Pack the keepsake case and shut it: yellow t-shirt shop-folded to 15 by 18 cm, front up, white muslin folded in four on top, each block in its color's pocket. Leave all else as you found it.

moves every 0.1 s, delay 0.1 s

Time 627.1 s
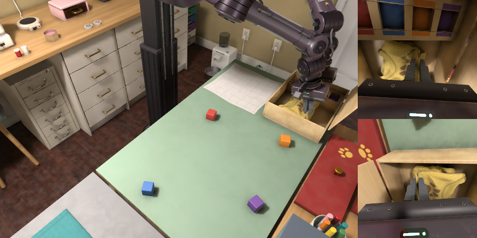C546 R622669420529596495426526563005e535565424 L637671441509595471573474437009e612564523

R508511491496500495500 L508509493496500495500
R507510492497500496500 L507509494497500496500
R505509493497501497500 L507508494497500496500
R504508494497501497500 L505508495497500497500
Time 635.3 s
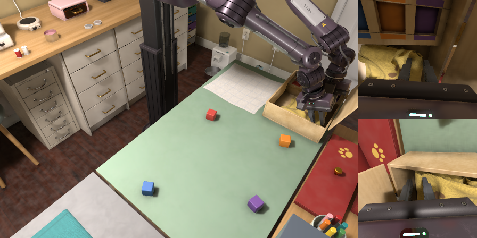C546 R631675413540590485431541560022e538573433 L646676433503597476575482436026e590578500

R495482501 L497481504498500497500e530478521
R495481502 L496478503498500497500
R495481502 L496478503498501498500
R493482502 L494482503499501499500
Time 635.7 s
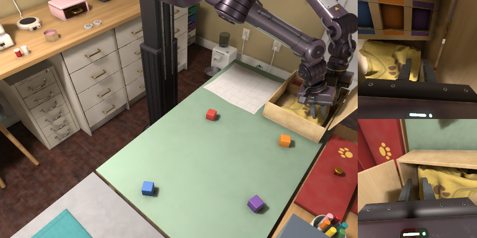C546 R630667413541590485431541559022e536567425 L646667433507596473574477437026e602568509

R490482499500500501500 L494486503500498499500
R487483496500500502500 L493488503501496500514
R482484494501501503500 L492488505503493500500
R478484492501501504500 L491488506503489501529
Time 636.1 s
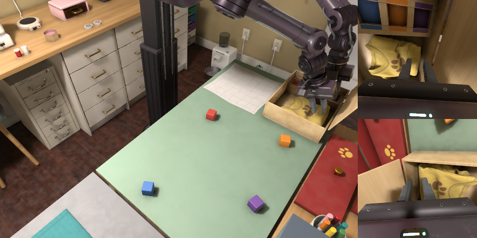C546 R626660412539591485430540560022e533560419 L644661434509596474576476440026e607563514

R475484491501501504500 L489489508503487501500
R474486491501501505500 L489490509504485501531
R476489492502500505500 L488492508504484502500
R479492494502500504500e493492492 L488493507504484502500
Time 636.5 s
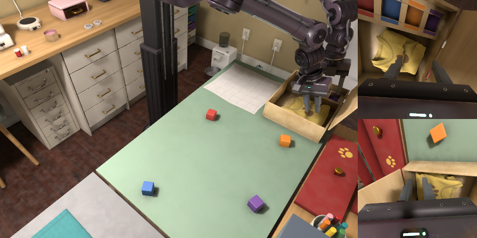C546 R615654408533594486429534561022e527553411 L641657437513597481588480456070e609561516

R481496496501500503500e495494494 L488495507503485502500
R483497498501500503500e494497495 L489496507502486502500
R483497499502500503500e496497495 L490498507502486501500
R484497499502500503500 L490500506501487501500
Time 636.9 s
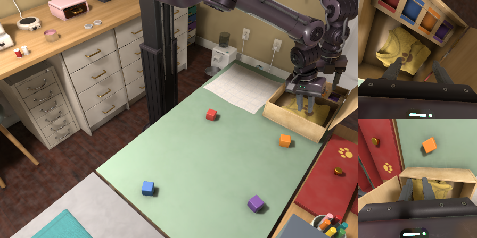C546 R608652407528595489427529562022e523550407 L636655440513598488596484477070e609561516

R484498499501500502500 L490500505501487502500
R483499499501500503500 L490500506501486502500
R483498499501501503500 L490500505500485502500
R484498500501501502500 L490501505500484502500
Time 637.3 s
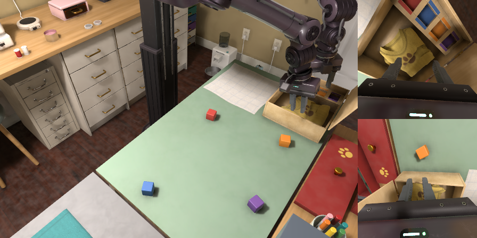C546 R601652406524597491426525563022e519548404 L632656442513599492599487497070e608562516

R485498501502500502500 L489501505500484502500
R484497500502500503500 L488500504499485502500
R484498500501500503500 L489500505499485502500
R485499501501500502500 L489501505499484502500
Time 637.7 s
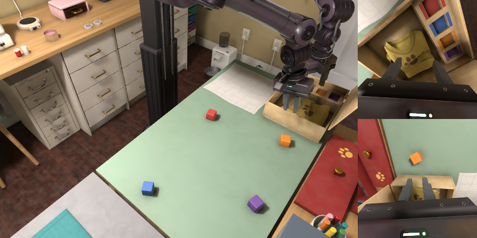C546 R594651406521598493426520564022e515546401 L628656443511599495597490521070e608565517

R486499501501500502500 L490501505499484502500
R486498501502500502500 L490501504499485502500
R487498501502500502500 L490501504499485502500
R487498501501500502500 L490501504499485502500
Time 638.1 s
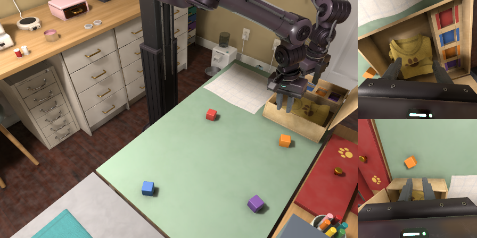C546 R588651406518598495425517564022e512546399 L624657445510599496590493544070e609567518

R488498502501500502500 L490501504499487502500
R489499502501500502500 L491501503499488502500e498502497
R490499501501500502500 L492501503499488502500e498502497
R490499501 L493501503499489502500e498504499
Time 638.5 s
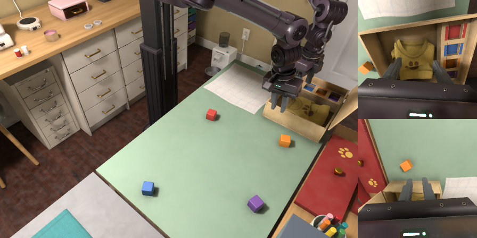C546 R584650406515599497425514564022e509545397 L620658446508600496579496561070e609569519

R491499501501500501500 L493501503499490502500e499503501
R493499501 L494500502499491501500
R494499501500500501500 L495500502499493501500
R495499502500500501500 L495500503499495501500
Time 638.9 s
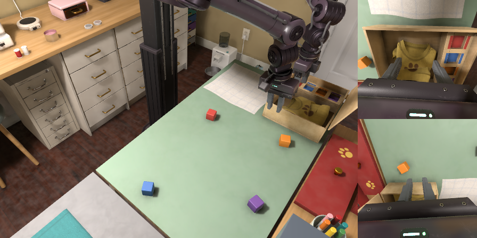C546 R581650406514599498425512565022e507544396 L618658446506600496569499572070e609570520

R496499502 L497500503500496500500
L498500502
L498499501500499500500
hold
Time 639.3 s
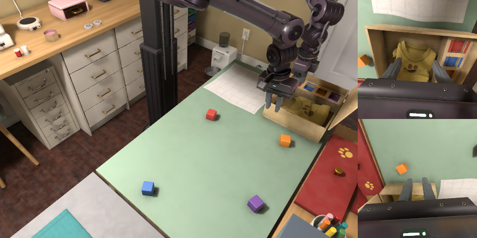C546 R579650406513599498424511565022e506544396 L617659447506600496565499576070e609571521

hold
hold
L499503501500500500506
L499508502500499500500
L498514502500498501500
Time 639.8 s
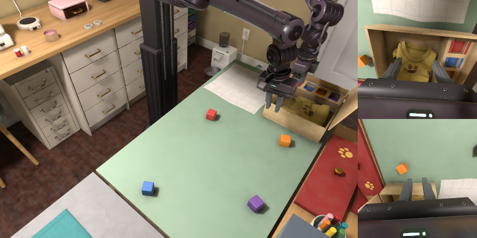C546 R579650406513599498424511565022e506544396 L617660447505600496565500576070e609571521

L497517502500497501500
L497520503500497500500
L497521503500497500500
L496522503501497501500
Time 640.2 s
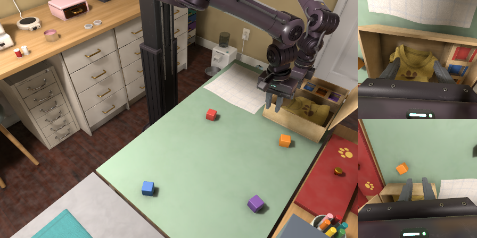C546 R579650406513599498424511565022e506544396 L616668447505600496562500579076e607575520

L497522503501497501500
L497522503500497500500
L497521503500497500500
L497518503500498501500
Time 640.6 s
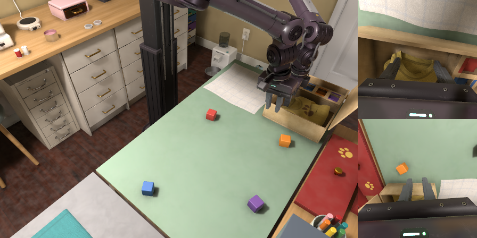C546 R579650406513599498424511565022e506544396 L615678448504600498558500582076e603580518

L498514502500498501500
L498510502
L498507502
hold
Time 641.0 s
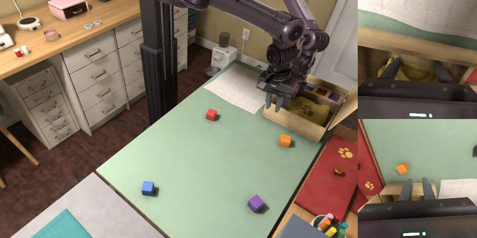C546 R579650406513599498424511565022e506544396 L614684448503600498556500583076e600583516

hold
L498501502
L497501503500501500500
L495501503500503500500
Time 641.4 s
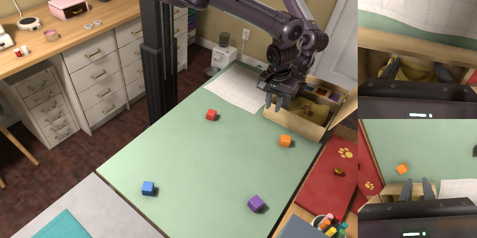C546 R579650406513599498424511565022e506544396 L614684449503600498556500583076e600583516

L494501504501504500500
L494501504501504500500
L494501505501504500500
L494501505501504500500
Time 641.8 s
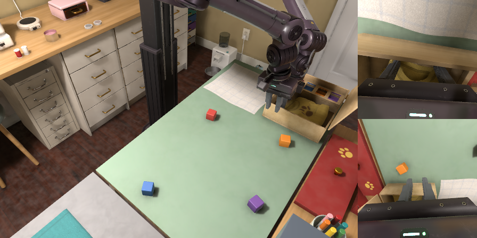C546 R579650406513599498424511565022e506544396 L612684449503600497560500580076e601583517

L493501505500505500500
L493501504500504500500
R499499501 L495501504501503500500
L496501503501503500500
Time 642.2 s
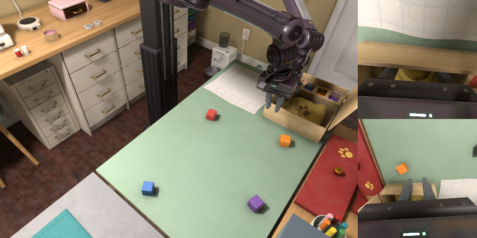C546 R579650406513599498424511565022e506544396 L610685450503600497565501576076e602583519

L496500503
L498499503
L499497503
L499493502
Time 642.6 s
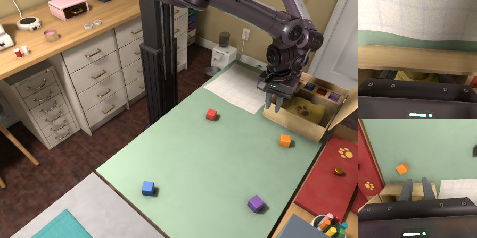C546 R579650406513599498424511565022e506544396 L609684450502600497566500575076e602583519

L499490502e502493497
L500488501
L500487501
L499486501
